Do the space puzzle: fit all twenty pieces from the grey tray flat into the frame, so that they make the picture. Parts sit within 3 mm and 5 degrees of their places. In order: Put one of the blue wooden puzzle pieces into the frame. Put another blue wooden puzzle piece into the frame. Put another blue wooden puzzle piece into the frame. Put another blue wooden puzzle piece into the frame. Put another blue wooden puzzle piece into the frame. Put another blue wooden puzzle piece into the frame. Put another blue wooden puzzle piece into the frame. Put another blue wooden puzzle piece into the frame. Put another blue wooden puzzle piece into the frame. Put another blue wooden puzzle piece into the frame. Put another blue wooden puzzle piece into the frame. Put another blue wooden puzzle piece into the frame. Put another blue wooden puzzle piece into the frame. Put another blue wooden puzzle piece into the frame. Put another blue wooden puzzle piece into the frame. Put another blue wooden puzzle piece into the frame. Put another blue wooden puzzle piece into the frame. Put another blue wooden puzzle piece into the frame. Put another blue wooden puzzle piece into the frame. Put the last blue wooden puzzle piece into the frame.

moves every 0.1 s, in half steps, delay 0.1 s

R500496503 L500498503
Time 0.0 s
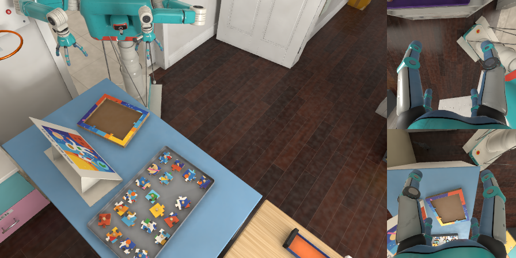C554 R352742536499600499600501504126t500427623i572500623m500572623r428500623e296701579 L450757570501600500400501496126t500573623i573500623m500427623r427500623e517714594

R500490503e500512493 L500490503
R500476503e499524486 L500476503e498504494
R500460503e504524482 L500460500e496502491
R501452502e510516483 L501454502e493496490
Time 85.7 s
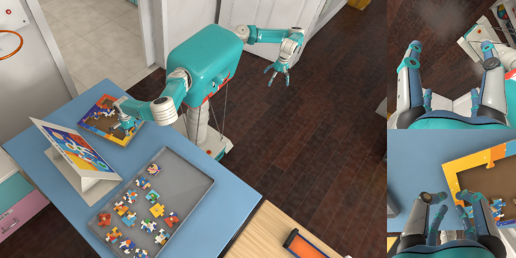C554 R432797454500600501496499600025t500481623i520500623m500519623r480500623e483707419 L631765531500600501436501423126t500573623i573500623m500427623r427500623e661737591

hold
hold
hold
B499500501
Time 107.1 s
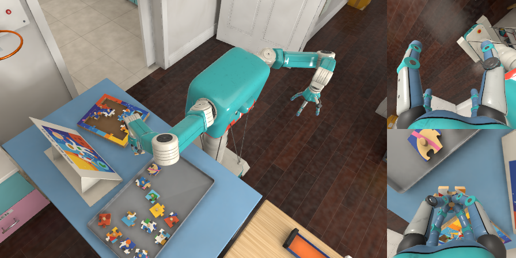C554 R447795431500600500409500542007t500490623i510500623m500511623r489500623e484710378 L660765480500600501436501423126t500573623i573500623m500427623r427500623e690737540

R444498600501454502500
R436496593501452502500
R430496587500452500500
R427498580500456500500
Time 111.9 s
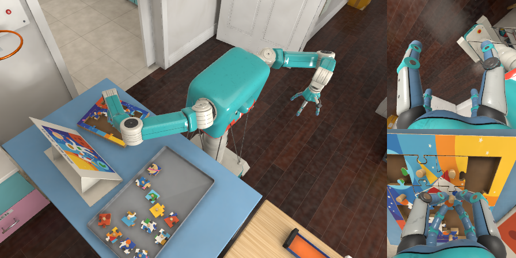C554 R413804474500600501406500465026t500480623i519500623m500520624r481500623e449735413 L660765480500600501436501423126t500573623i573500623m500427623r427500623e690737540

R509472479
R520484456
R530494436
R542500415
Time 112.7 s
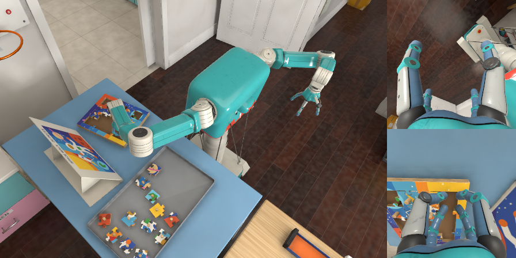C554 R426799449499600501406500465026t500480623i520500623m500520624r480500623e464723391 L660765480500600501436501423126t500573623i573500623m500427623r427500623e690737540

R568500389
R567500390
R562498391
R559498386
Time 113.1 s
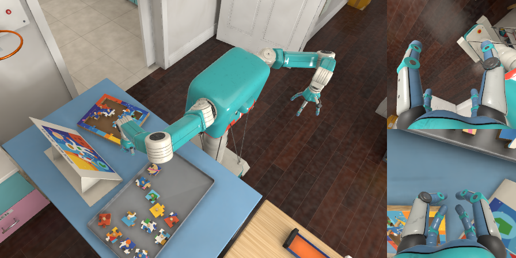C554 R440799425499600501407500465026t500480623i520500623m500520624r480500623e483710378 L660765480500600501436501423126t500573623i573500623m500427623r427500623e690737540

R554500383
R546500378
R534500377
R518498374
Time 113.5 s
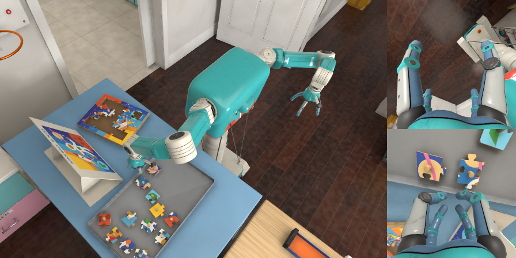C554 R451799399500600501407500464026t500480623i520500623m500520624r480500623e503701374 L660765480500600501436501423126t500573623i573500623m500427623r427500623e690737540

R504498372
R489500372
R474500375
R458500377
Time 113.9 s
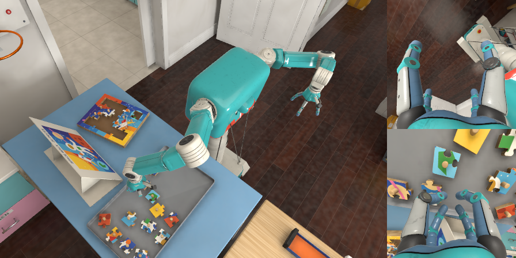C554 R452799372499600501407500464026t500480623i520500623m500520624r480500623e511703371 L660765480500600501436501423126t500573623i573500623m500427623r427500623e690737540

R449500384
R445500389
R445500397499500498500
R449502411
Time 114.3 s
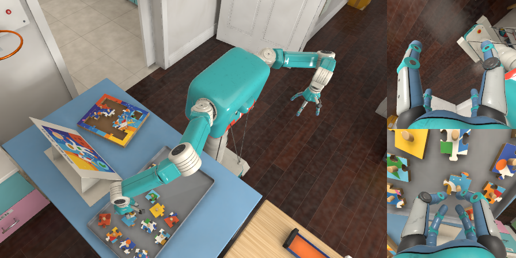C554 R442800347500600502406500465026t500480623i520500623m500520624r480500623e503713368 L660765480500600501436501423126t500573623i573500623m500427623r427500623e690737540

R455502427
R470500448
R480498465e474538504
R485502476e494548495
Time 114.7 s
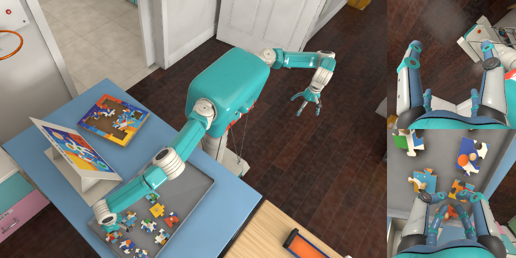C554 R433800331500600502406501465026t500480623i520500623m500520624r480500623e489724370 L660765480500600501436501423126t500573623i573500623m500427623r427500623e690737540

R490504483e505554489
R493506490e504542492
Re504524495
hold
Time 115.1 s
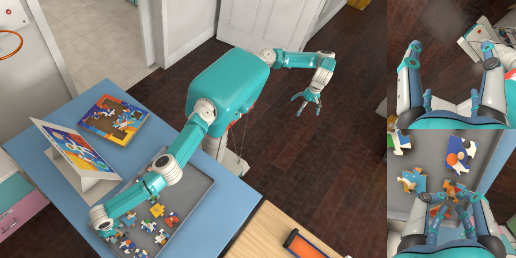C554 R430801327500600501406500465026t500480623i520500623m500520624r480500623e488734368 L660765480500600501436501423126t500573623i573500623m500427623r427500623e690738540

hold
R499510498
R498524497
R496530498
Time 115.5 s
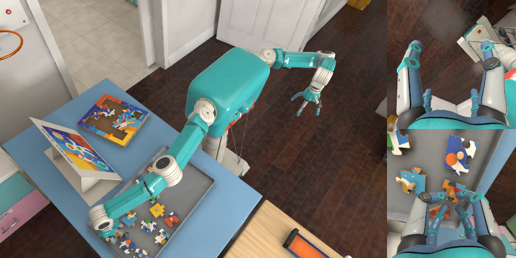C554 R430802327500600501406500465026t500480623i520500623m500520624r480500623e488736368 L660765480500600501436501423126t500573623i573500623m500427623r427500623e690737540

R498530501t500504500i496500500m500495500r504500500
R500522503t500505500i495500500m500494500r505500500
R498514501t500505500i495500500r505500500
Rt500505500i494500500m500494499r505500500
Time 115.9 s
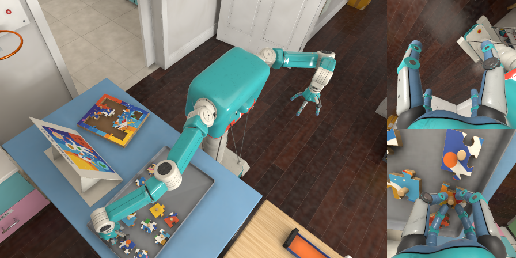C554 R430808327500600501407500464021t500483623i518500623m500517624r483500623e489744367 L660765480500600501436501423126t500573623i573500623m500427623r427500623e690737540

R500500500t500505500i494500500m500494500r505500500
Rt500500499i494500500m500494500r505500500
Rt500499500i494500500m500495500r506500500
Ri494500500m500494500r506500500
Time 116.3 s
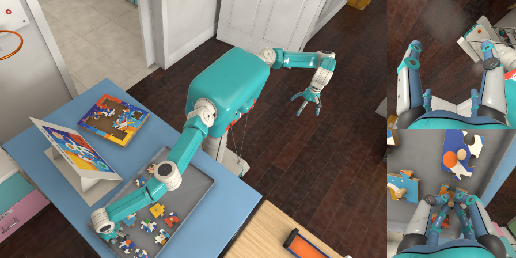C554 R430809327500600501407500464010t500487624i512500624m500511624r488500624e489745367 L660765480500600501436501423126t500573623i573500623m500427623r427500623e690737540

Rt500504499i495500497m500495497r505500497
Rt500508497i490500494m500490494r509500494
Rt500510496i487500492m500488492r512500492
Rt500508496i488500493
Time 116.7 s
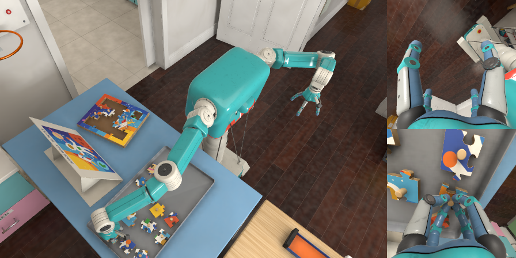C554 R430809327500600501407500464008t500488623i510500624m500509624r489500624e489745367 L660765480500600501436501423126t500573623i573500623m500427623r427500623e690737540

R498490501
R498478501e507496500
R500462500e509490499
R501452502
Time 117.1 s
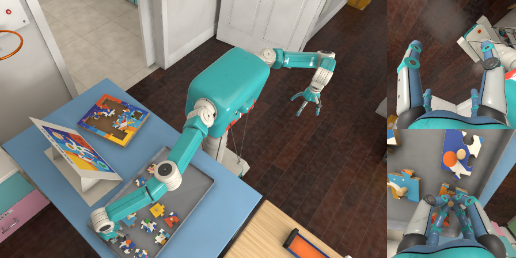C554 R430807327500600501406500465007t500488623i510500623m500509623r489500623e489744367 L660765480500600501436501423126t500573623i573500623m500427623r427500623e690737540

R504450509500506500500
R508456521500512500500
R521468539500522500500
R529478561500534500500
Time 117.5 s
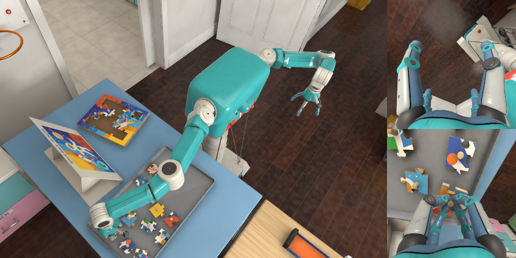C554 R431798329500600501405500469007t500488623i510500623m500509623r489500623e493739366 L660765480500600501436501423126t500573623i573500623m500427623r427500623e690737540

R542488578500546500500
R551494594500556500500e586482485
R554496606500562500500
R555496613500564500500
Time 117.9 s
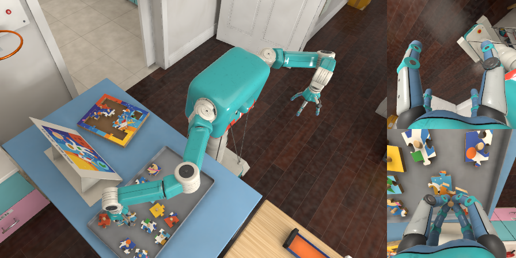C554 R440795344500600500400500500007t500488623i510500623m500509623r489500623e510735361 L660765480500600501436501424126t500573623i573500623m500427623r427500623e690737540

R549498615503564500500 L498496501
R541500618503566500500
R529498622502566499500
R514496625502564499500t500508496i489501494r511501494
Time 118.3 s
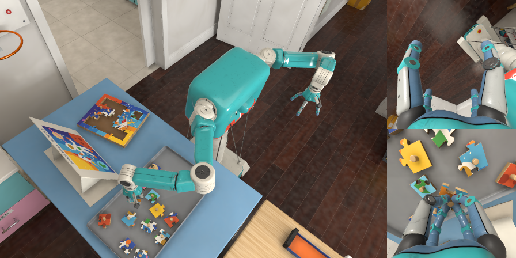C554 R451795368499600500411499546007t500488623i510500623m500509623r489500623e523734360 L660765480500600501436501423126t500573623i573500623m500427623r427500623e690737540

R494498625502564499500
R477498622500566500500
R461498617500564500500
R449498613500564500500
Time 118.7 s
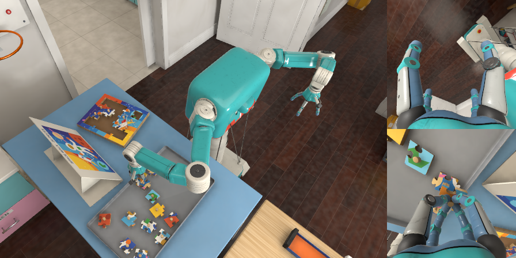C554 R451795395500600500443500582007t500488623i510500623m500509623r489500623e515733361 L660765480500600501436501424126t500573623i573500623m500427623r427500623e690737540

R436496610500564500500
R430496605500564500500t500509495i489501494r511501494
R425496601500564500500i489501494m500490494r511501494
R422496598501564502500i489501494r511501494
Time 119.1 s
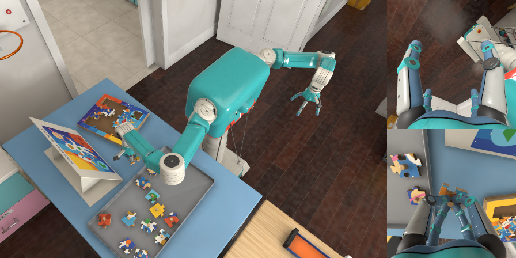C554 R439795418500600500488500599007t500488623i510500623m500509623r489500623e490728369 L660765480500600501436501423126t500573623i573500623m500427623r427500623e690737540

R420496597501564502500i489501494r511501494
R421496596501564502500i489502494m500489494r511502494
R423498592501562502500i489502494r511502494
R430500587500558500500i489502494r511502494
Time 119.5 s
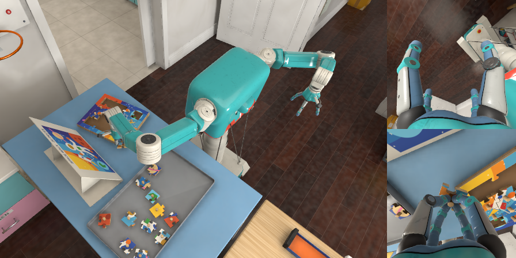C554 R423795440500600500535500594007t500489623i510500623m500509623r489500623e468721386 L660765480500600501436501423126t500573623i573500623m500427623r427500623e690737540

R440502578500550500500i489502494r511502494
R452504567501542502500i489502494r511502494
R465506550500532503500i489502494r511502494
R477506536500522503500i489502494r511502494
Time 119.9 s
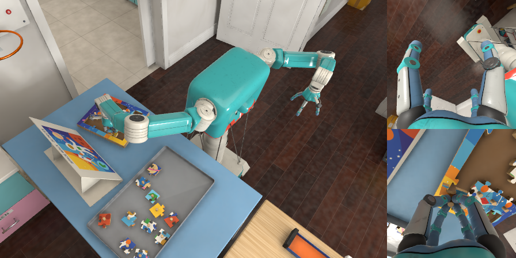C554 R410796457501600501567499574007t500489623i510500623m500509623r489500623e456718406 L660765480500600501436501423126t500573623i573500623m500427623r427500623e690737540

R486506522501514502500i489502494r511502494
R494506512500508500500i489502494r511502494
R498508504i489502494r511502494e497496512
R498508501i489502494r511502494
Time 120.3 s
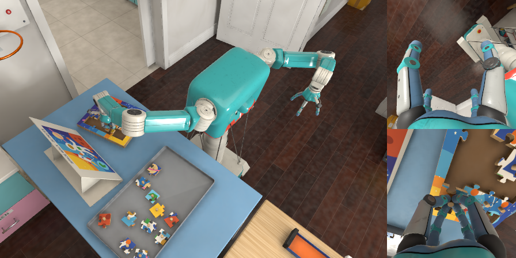C554 R407798462500600500576500565007t500489623i510500623m500509623r489500623e453719412 L660765480500600501436501423126t500573623i573500623m500427623r427500623e690737540

R498506501501500502500i489502494r511502494
R500506500i489502494r511502494
R500504500i489502494r511502494
R500502500i489502494r511502494
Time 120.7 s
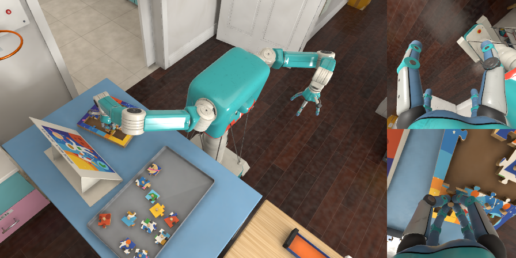C554 R407800463500600501576500565007t500489623i510500623m500509623r489500623e453718413 L660765480500600501436501423126t500573623i573500623m500427623r427500623e690737540

Ri489502494r511503494
Ri489503494r511503494
Ri489503494r511503494
Ri489503494r511503494
R500500500i489503494r511503494
R501506502i489503494r511503494
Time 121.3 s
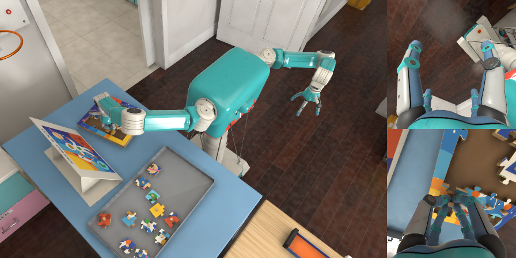C554 R407800463499600501576500565007t500489623i510500623m500509623r489500623e452718413 L660765480500600501436501423126t500573623i573500623m500427623r427500623e690737540

R501514502499502498500i489503494m499488493r511503494
R501516502i489503494r511503494
R500516500500500500500i489503494r511503494
R500514500i489503494m499489494r511503494
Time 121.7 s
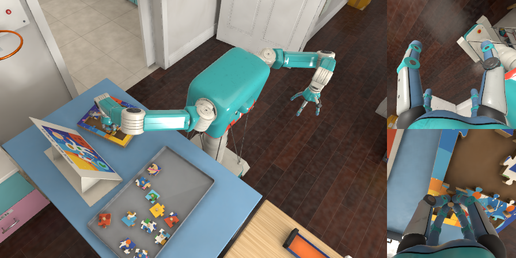C554 R407803463500600500577500564007t500489623i510500623m500509623r489500623e452719414 L660765480500600501436501423126t500573623i573500623m500427623r427500623e690737540

R500512500i489503494m499489494r511503494
R500512500i489503494m499489494r511503494
R500512500i489503494m499489494r510503494
R498512501i489503494m499489494r510503494
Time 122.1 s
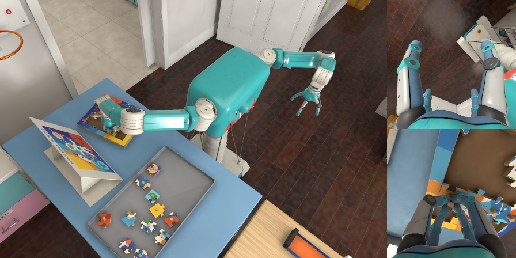C554 R407806463500600500576500565007t500489623i510500623m500509623r489500623e451720415 L660765480500600501436501423126t500573623i573500623m500427623r427500623e690737540

R498510501i489503494m499489494r510503495
Ri489503494m499489494r511503495
R500502500i490503494m499490494r510503495
Ri490503494m499490495r510503495
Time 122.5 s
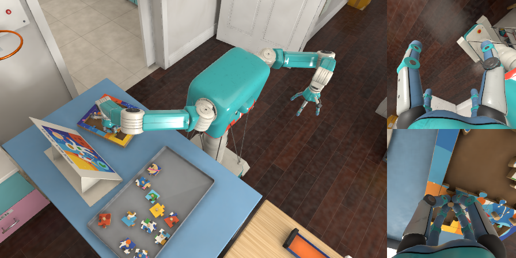C554 R407808463500600500576500565008t500488623i510500623m500509623r489500623e451721415 L660765480500600501436501423126t500573623i573500623m500427623r427500623e690737540

Ri490503494m499490495r510503495
Rt500506497i492503496m499492496r507503497
R500500500t500502499i497501499m500497499r502501499
Rt500499500i501500500m500501500r499500500
Rt500498500i502500500m500502500r498500500
R500498500t500497500i503500500m500504500r497500500
Rt500496500i504500500m500505500r495500500
R500494500t500493500i509500500m500510500r492500500
R500486500t500495500i507500500m500508500
R500478500
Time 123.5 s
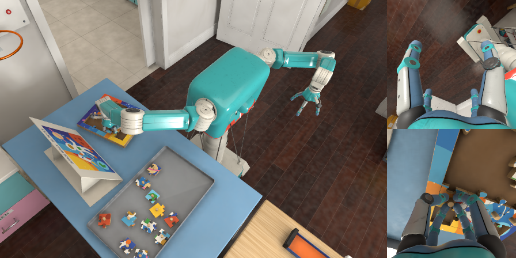C554 R407808463500600500576500565018t500483623i515500623m500514623r484500623e451721415 L660765480500600501436501423126t500573623i573500623m500427623r427500623e690737540

R500470500r498500500
R500466500m500501500
R508468494500498500500
R517470486500496500500
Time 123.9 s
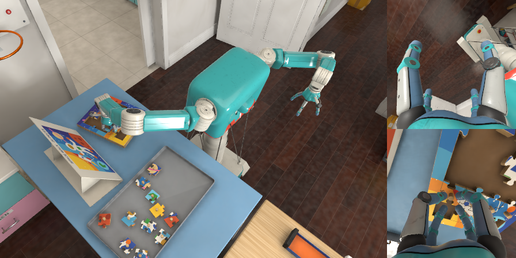C554 R407802463500600500576500565026t500480623i520500623m500520623r480500623e452719413 L660765480500600501436501423126t500573623i573500623m500427623r427500623e690737540

R532482469500492500500
R547494452500486500500
R562500436502482499500
R573500423502480499500
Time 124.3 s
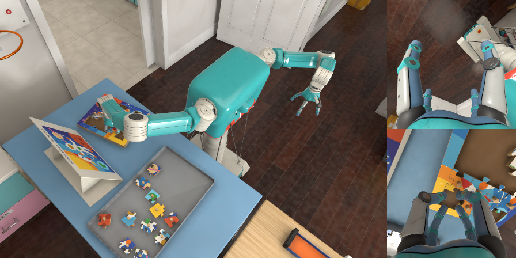C554 R414798456499600500572500569026t500480623i520500623m500520623r480500623e457718404 L660765480500600501436501423126t500573623i573500623m500427623r427500623e690737540

R579500414499478498500
R579500408499476498500
R577500405499476498500
R574500405499476498500
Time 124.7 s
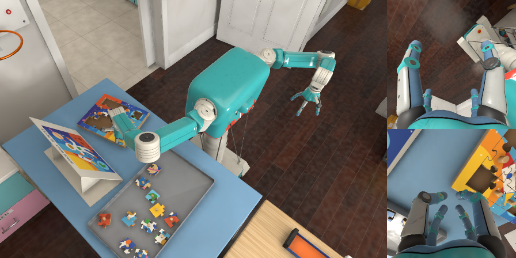C554 R430799438499600501560500580026t500480623i520500623m500520623r480500623e472722383 L660765480500600501436501423126t500573623i573500623m500427623r427500623e690737540

R573500403502476499500
R571500400502476499500e622534437
R568500397499476498500
R564500397499476498500
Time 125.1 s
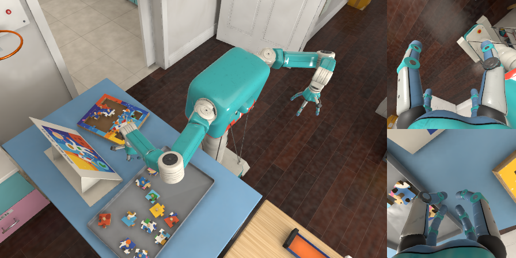C554 R445799416499600501544499590026t500480623i520500623m500520623r480500623e496729366 L660765480500600501436501423126t500573623i573500623m500427623r427500623e690737540

R561500397499476498500
R560498395499476498500
R557498390499474498500
R553500393500476500500
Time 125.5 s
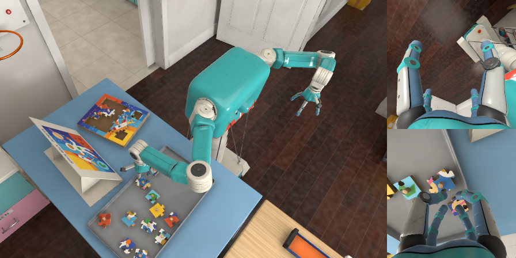C554 R459799393500600501527499596026t500480623i520500623m500520623r480500623e522731361 L660765480500600501436501423126t500573623i573500623m500427623r427500623e690737540

R550502395500478500500
R545502398499478498500
R537502412499480498500
R529504425499484498500
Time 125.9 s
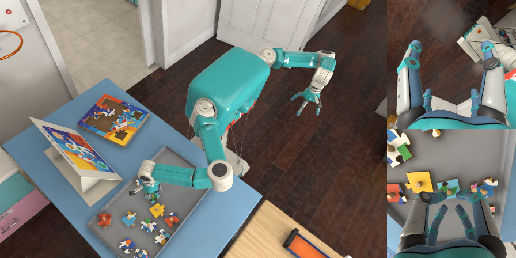C554 R469799370500600501510499599026t500480623i520500623m500520623r480500623e540732363 L660765480500600501436501423126t500573623i573500623m500427623r427500623e690737540

R521504443500488500500
R514504461500492500500
R506504478
R503502488497498500500
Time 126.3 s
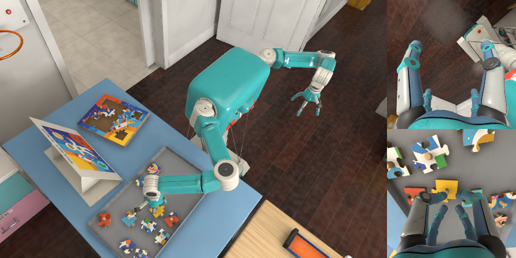C554 R474800357500600501501499600026t500480623i520500623m500520623r480500623e545733364 L660765480500600501436501424126t500573623i573500623m500427623r427500623e690737540

hold
R500498500500498500500
hold
hold
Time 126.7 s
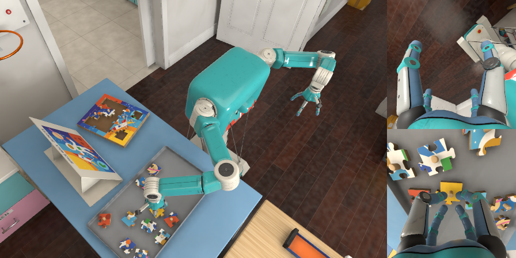C554 R475801355500600500500500600026t500480623i520500623m500520623r480500623e545733364 L660765480500600501436501423126t500573623i573500623m500427623r427500623e690737540

R500510500
R500522500
R500528500
R500528500t500504500i495500500m500496500r504500500
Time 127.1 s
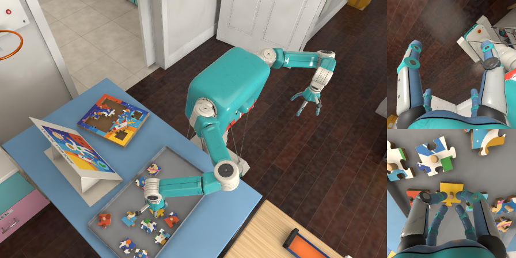C554 R475804355500600501499499600026t500480623i520500623m500520623r480500623e545735364 L660765480500600501436501423126t500573623i573500623m500427623r427500623e690737540

R498522501m500495500r505500500
R498514501t500504500i495500500
Rt500504500i494500500m500495500r505500500
Rt500504500i494500500m500495500r505500500
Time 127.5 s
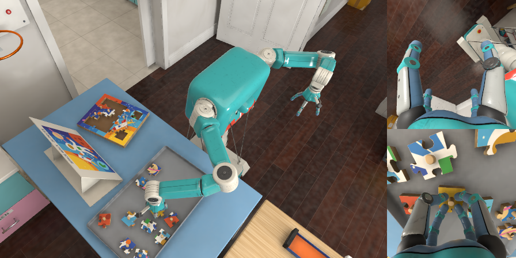C554 R475809355500600501499499600019t500484623i516500623m500516623r484500623e544737363 L660765480500600501436501423126t500573623i573500623m500427623r427500623e690737540

Rt500504500i494500500m500495500r505500500
Rt500504500i494500499m500495500r505500500
Rt500504500i494500499m500495500r505500500
Rt500502500i498500499m500499499r502500499
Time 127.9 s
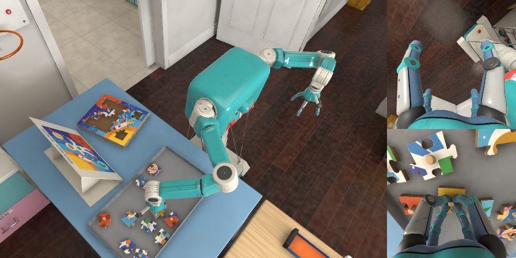C554 R475809355500600501499499600009t500488623i511500624m500511624r488500624e544737363 L660765480500600501436501423126t500573623i573500623m500427623r427500623e690737540

Rt500503498i493500496m500494496r507500496
R500490500t500506496i487500493m500489493r512500493
R498478501t500507495i486500492m500487493r513500492
R498462501m500489494r512500493
R498452501
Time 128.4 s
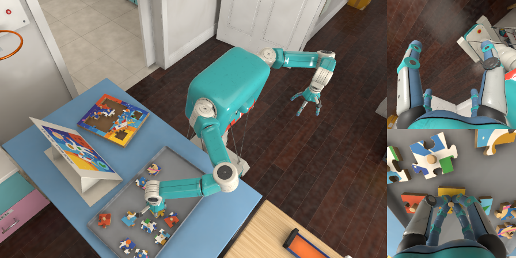C554 R475807355500600501499499600007t500489623i510500624m500510623r489500623e545736363 L660765480500600501436501423126t500573623i573500623m500427623r427500623e690737540

R496450508500496500500
R490456520500490500500
R481468538500480500500
R472480557500470500500
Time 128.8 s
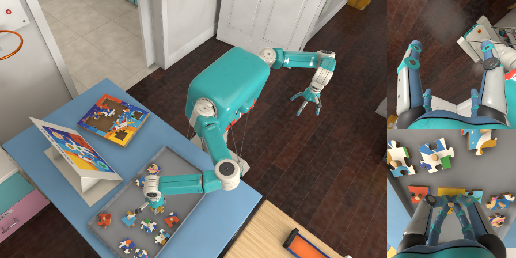C554 R474797357499600500496499600007t500489622i509500623m500510623r489500623e545732364 L660765480500600501436501423126t500573623i573500623m500427623r427500623e690737540

R462490574502462499500
R454494587502454499500
R450496595500448500500
R448496599500444500500
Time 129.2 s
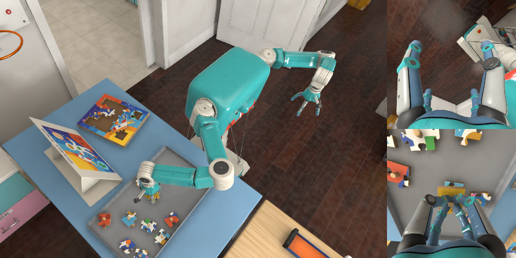C554 R467795372500600501470499595007t500489622i509500623m500510623r489500623e538729363 L660765480500600501436501423126t500573623i573500623m500427623r427500623e690737540

R446498600502444499500
R445498601502444499500
R444496600500444500500
R444496600500444500500
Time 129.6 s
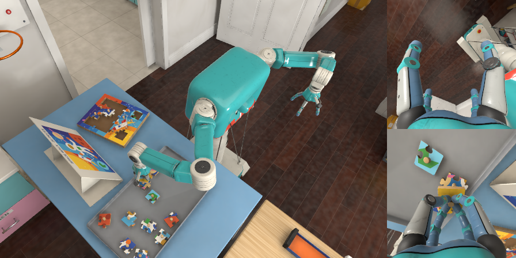C554 R456795393500600500434500575007t500489622i509500623m500510623r489500623e519727362 L660765480500600501436501424126t500573623i573500623m500427623r427500623e690737540

R444496597503444500500
R444496597503444500500
R441496596500444500500
R441496596500444500500
